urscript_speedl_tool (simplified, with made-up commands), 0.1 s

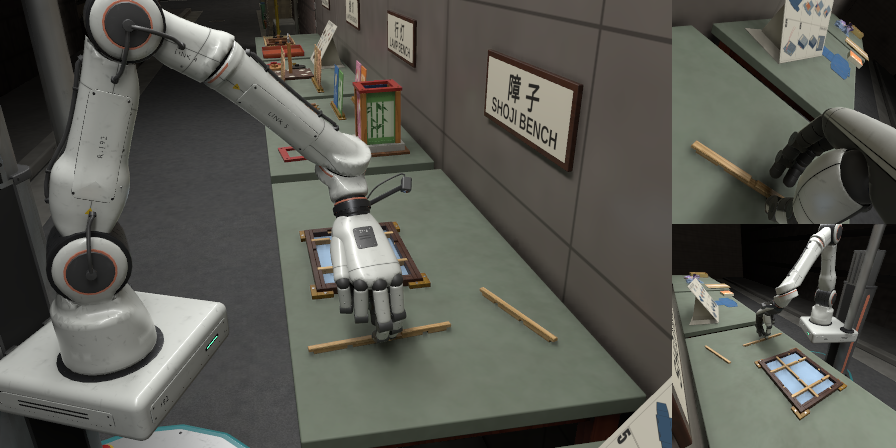R 52 595 872, 1 100 2, 23 2 -97, 22, tips 22 45 177, 34 88 178, 9 88 178, -14 58 94, -30 55 85. Camera 634, -2 42 91, 100 4 0

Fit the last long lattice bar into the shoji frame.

speedl(in_tool([-0.004, 0.001, 0.056, 0.00, 0.00, 0.00]), a=5)
rq_move(214)
set_thumb([0.000, 0.000, 0.000])
set_index([0.000, 0.000, 0.000])
set_middle([0.000, 0.000, 0.000])
set_ring([0.000, 0.000, 0.000])
set_little([0.000, 0.000, 0.000])
